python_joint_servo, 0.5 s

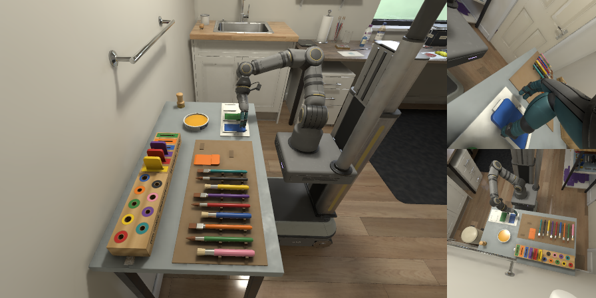R joints 98 47 101 116 -10 68 -84, 370 -9 50, 8 1 -100, -1 100 0, 67, tips 13 0 105, 20 79 106, 6 79 106. Torso joints 329. Base. Camera 444 789 577, 1 -75 -66, -100 -2 1
arm.servo_j([1.708, 0.824, 1.759, 2.022, -0.175, 1.184, -1.474])
arm.gripper.move(0.067)
arm.move_thumb(0.013, 0.000, 0.105)
arm.move_index(0.020, 0.079, 0.106)
arm.move_middle(0.006, 0.079, 0.106)
torso.move(0.329)
base.move(0.000, 0.000, 0.000)

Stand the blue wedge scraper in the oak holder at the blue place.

arm.servo_j([1.668, 0.856, 1.661, 2.075, -0.225, 1.105, -1.518])
arm.move_index(0.020, 0.078, 0.106)
